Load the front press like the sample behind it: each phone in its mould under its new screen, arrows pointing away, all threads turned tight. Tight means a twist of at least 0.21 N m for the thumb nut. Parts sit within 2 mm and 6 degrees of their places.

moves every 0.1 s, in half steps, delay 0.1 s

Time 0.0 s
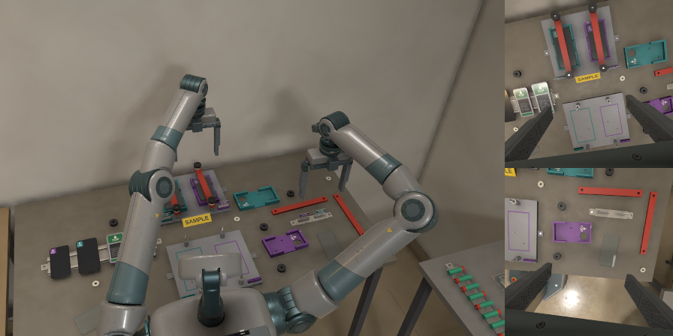C541 R569775532500600500596500528128e615725463 L465767563500600500596500528128e441735489

R500498497 L499500494
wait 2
Le495512511
L496498495
Le491516513
hold
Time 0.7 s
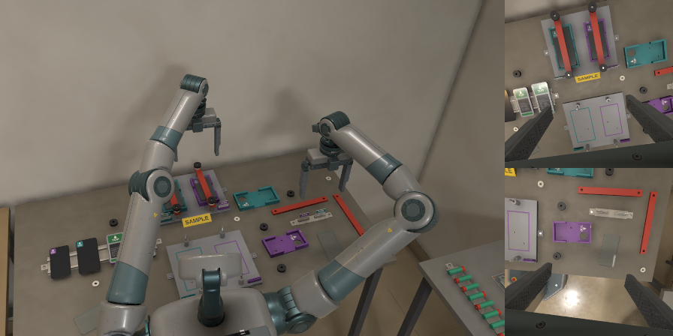C541 R569775532500600500596500528128e616725463 L465767563500600500596500528128e440735490

Le496518512
hold
hold
hold
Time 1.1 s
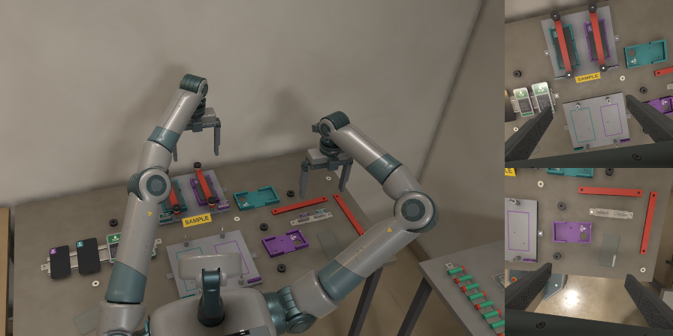C541 R569775532500600500596500528128e616725463 L465767563500600500596500528128e439737491

hold
hold
B500499500
B499493503
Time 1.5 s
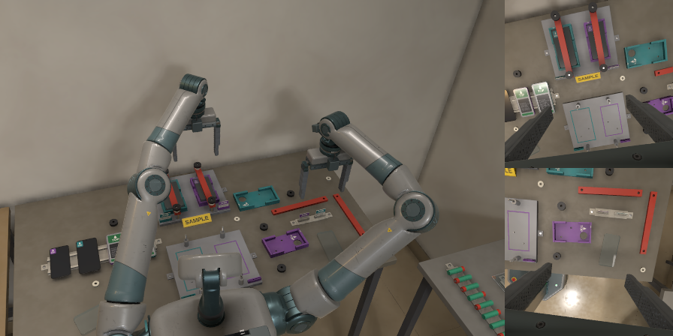C541 R569775532500600500596500528128e616725463 L464767563500600500596500528128e438737491

B496482508
B493468513
R507500497 B492457517
B491449520
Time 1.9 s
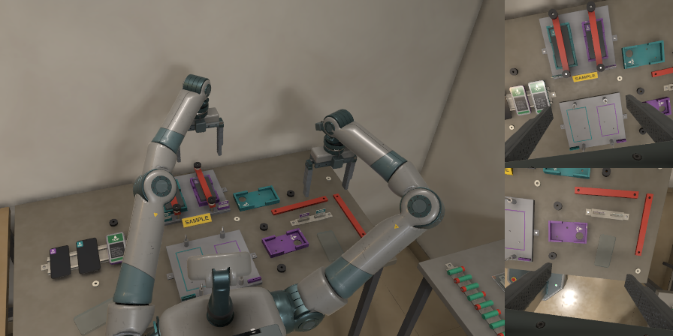C541 R574774535500600500595500531128e622725467 L469767563500600500595500531128e444737491

B490445522
B490444523
B490447522
B491454519
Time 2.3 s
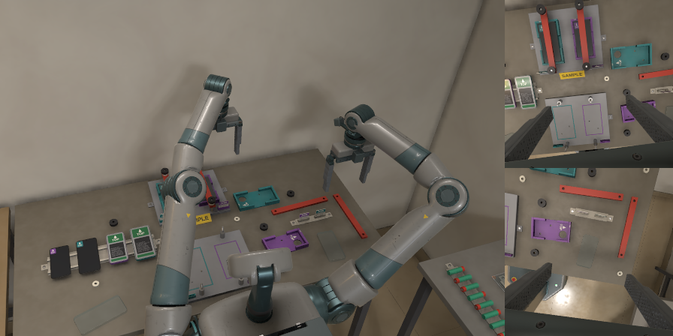C541 R591775544500600500593500537128e641725478 L484767565500600500593500537128e463737490

B493463515
B496475511
B498488505
hold
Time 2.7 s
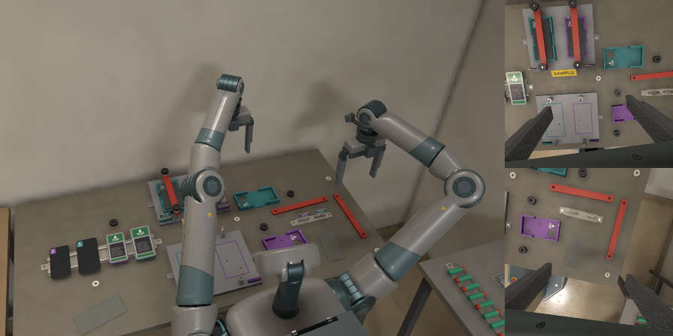C541 R600775550500600500591500541128e654724487 L492766566500600500591501541128e475737491

hold
hold
hold
hold
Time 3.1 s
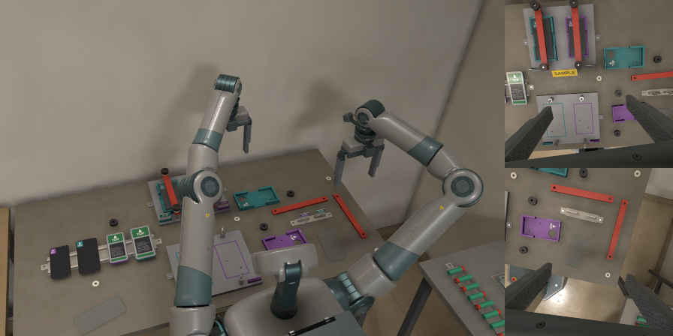C541 R598774549500600500591500541128e654724487 L491766565500600500591500541128e475737491

hold
hold
hold
hold
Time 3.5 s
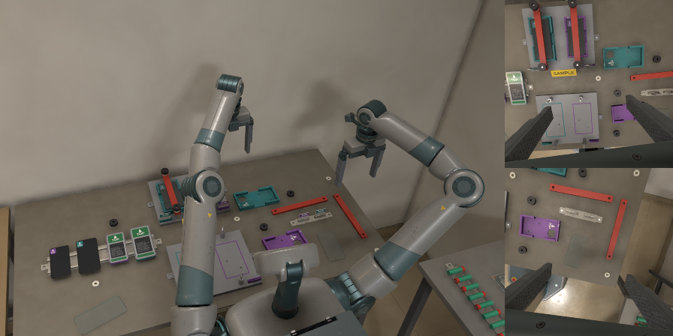C541 R599775549500600500591500541128e655725487 L492767566500600500591500541128e476737491

hold
L485508490500500500460
L468520483500502500460
L444536472500502500460
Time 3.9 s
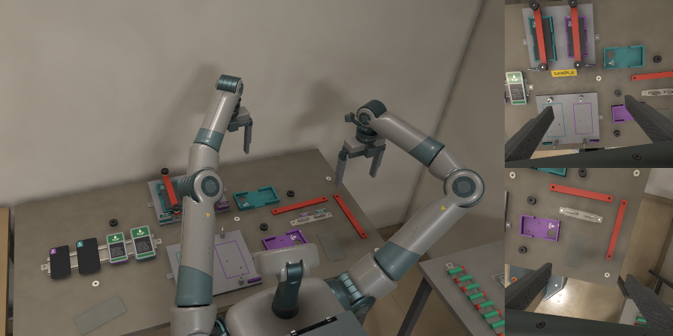C541 R599775549500600500591500541128e655725487 L491767565500600500591500541108e475737491

L425548464501504498484
L410560458e357486456
L400568454e360494453
L395572451500502500500e368504451
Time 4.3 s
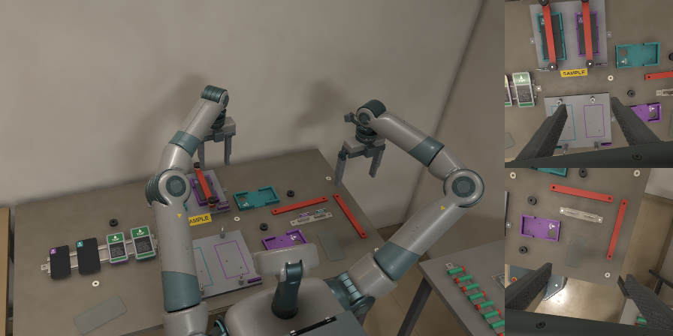C541 R599775549500600500591500541128e655725487 L478776560500600500592500539077e453732484

L393574451500502500500e377514452
L393574451500504500500e384522453
L391574453e390526454
L391574453e396530453
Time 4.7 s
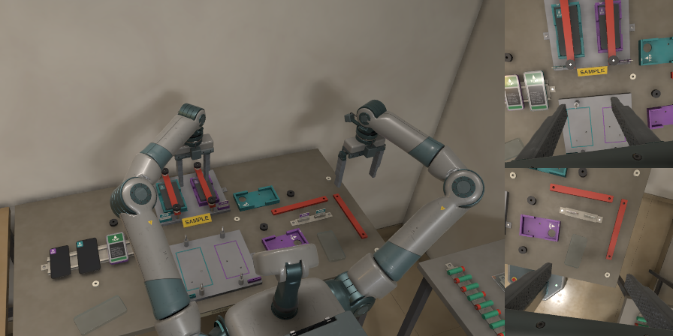C541 R599775549500600500591500541128e655725487 L461788553500600500593500538077e431733475

L391574453498502499500e403534454
L393574451498504499500e409538453
L393574451e413542451
L391574453e418544450
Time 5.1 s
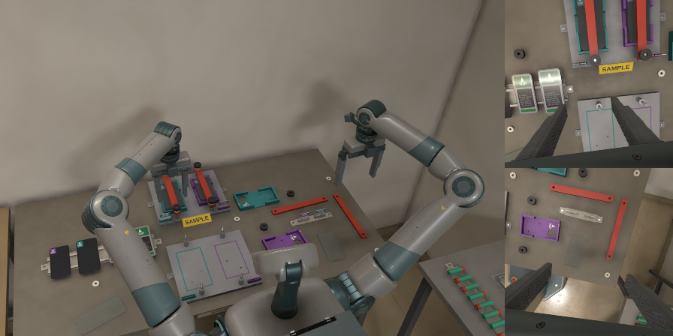C541 R599775549500600500591500541128e655725487 L443801545500600500593500536077e414738467

L393574454500502500500e422544447
L393576454e426546448
L393576454500502500500e431548449
L393576454500504500500e435550447
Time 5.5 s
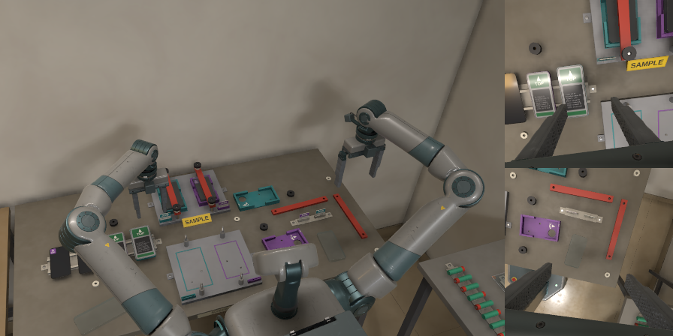C541 R599775549500600500591500541128e655725487 L425814538500600500594500535077e401745458

L393576454
L394578452
L397578455500502500500
L411574459502504501500
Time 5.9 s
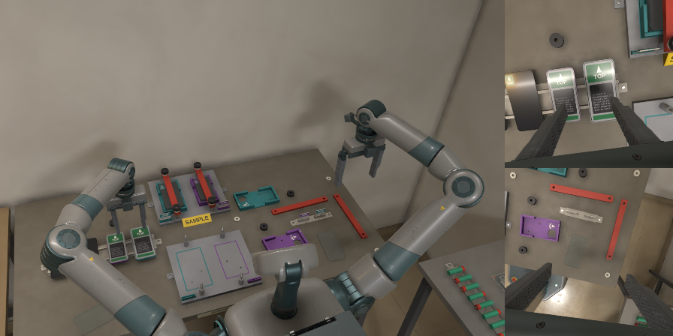C541 R599775549500600500591500541128e655725487 L407827531501600500594500534077e390754448

L429566469e469538471
L456554479
L478540489
L495524497
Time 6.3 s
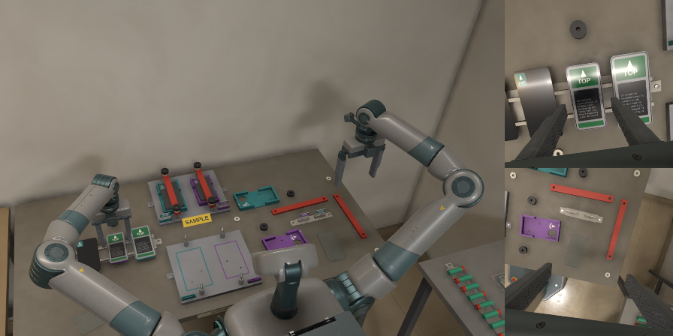C541 R599775549500600500591500541128e655725487 L396838526500600501595499532077e384761442

hold
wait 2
L500498497
hold
hold
